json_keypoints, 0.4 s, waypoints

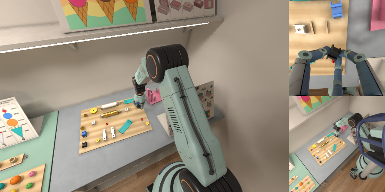R 534 -8 82, 0 0 -100, -59 -81 0, 17, tips 0 -25 147, 9 8 147, -8 9 147. Base. Camera 42 178 754, 63 -28 -72, -40 -91 0
{"arm": {"points": [534.1, -7.4, 202.0, 545.0, 7.0, 81.9, 523.5, -22.7, 82.0], "thumb": [0.0, -25.4, 147.2], "index": [8.6, 8.3, 147.4], "middle": [-7.9, 8.6, 147.2]}, "base": [0.0, 0.0, 0.000]}

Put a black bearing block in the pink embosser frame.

{"arm": {"points": [556.7, -58.4, 295.9, 562.2, -50.2, 175.8, 552.3, -68.8, 176.0], "thumb": [0.0, -13.2, 142.3], "index": [7.7, 1.1, 145.5], "middle": [-6.7, 2.0, 145.5]}, "base": [0.1, 0.0, 0.000]}
